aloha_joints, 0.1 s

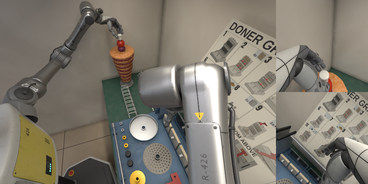R joints 89 59 -43 95 -107 100 -130, 621 -169 511, 0 0 -100, 100 0 0, 104, tips 9 -10 133, 25 112 135, 7 113 135, -11 113 131. L joints 44 69 1 93 63 -88 60, 685 548 480, 30 -42 -86, -81 -59 0, 40, tips 14 -23 134, 25 -79 136, 6 -79 136, -12 -79 132. Torso joints 689. Base. Camera 400 -318 899, 28 60 -75, 88 -46 -4
[0.774, 1.213, 0.015, 1.624, 1.095, -1.542, 1.053, 0.38, 0.014, -0.023, 0.134, 0.025, -0.079, 0.136, 0.006, -0.079, 0.136, -0.012, -0.079, 0.132, 1.552, 1.038, -0.744, 1.663, -1.862, 1.751, -2.275, 1.00, 0.009, -0.010, 0.133, 0.025, 0.112, 0.135, 0.007, 0.113, 0.135, -0.011, 0.113, 0.131, 0.689, 0.000, 0.000, 0.000]

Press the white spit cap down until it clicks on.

[0.765, 1.210, 0.019, 1.627, 1.093, -1.537, 1.052, 0.38, 0.014, -0.022, 0.134, 0.025, -0.079, 0.136, 0.006, -0.079, 0.136, -0.012, -0.078, 0.132, 1.551, 1.038, -0.743, 1.664, -1.862, 1.751, -2.274, 1.00, 0.009, -0.010, 0.133, 0.025, 0.112, 0.135, 0.007, 0.113, 0.135, -0.011, 0.114, 0.131, 0.689, 0.000, 0.000, 0.000]
